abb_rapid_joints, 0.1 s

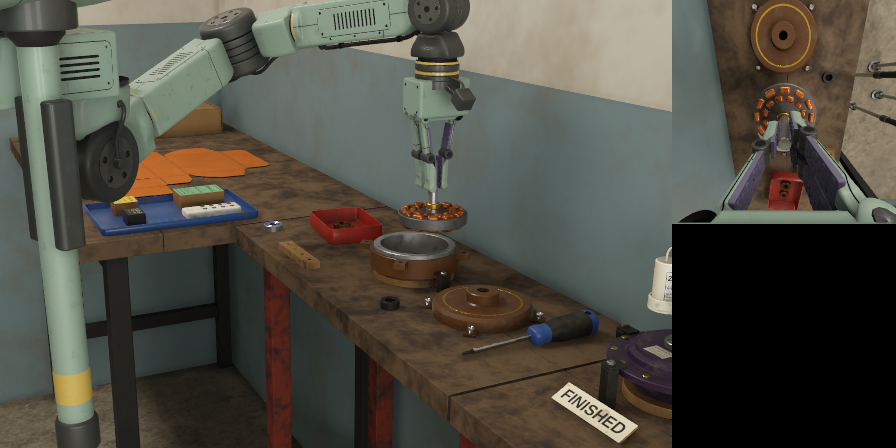R joints -18 110 79 96 69 98 30, 645 -273 969, 0 0 -100, -93 36 0, 13. Torso joints 603. Base. Camera -400 -1068 1282, 69 66 -28, 69 -72 0
MoveAbsJ [-18.2,109.8,78.8,95.8,69.1,98.4,30.0], vmax, fine, tool0;
g_MoveTo 12.7;
Set_torso [603.2];
Set_base [0.0,0.0,0.0];

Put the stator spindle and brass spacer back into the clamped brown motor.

MoveAbsJ [-23.3,108.6,78.3,97.9,69.8,98.5,33.1], vmax, fine, tool0;
g_MoveTo 0.2;
